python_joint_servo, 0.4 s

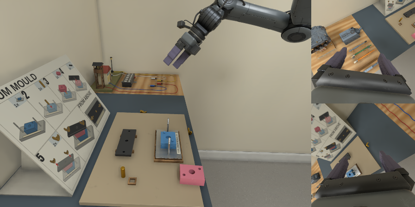R joints -39 35 42 129 -65 -31 -76, 345 -451 235, 61 4 -79, -41 -84 -36, 94. L joints -38 43 38 127 -65 -12 -139, 358 389 248, 57 -35 -74, -64 -75 -14, 94. Torso joints 724. Base. Camera 396 308 432, 2 -89 -45, -100 -3 2
right.servo_j([-0.673, 0.607, 0.730, 2.255, -1.126, -0.547, -1.326])
right.gripper.move(0.094)
left.servo_j([-0.660, 0.749, 0.667, 2.211, -1.141, -0.218, -2.421])
left.gripper.move(0.094)
torso.move(0.724)
base.move(0.000, 0.000, 0.000)

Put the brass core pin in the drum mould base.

right.servo_j([-0.553, 0.726, 0.394, 2.311, -1.122, -0.648, -1.455])
left.servo_j([-0.660, 0.749, 0.666, 2.210, -1.140, -0.217, -2.422])
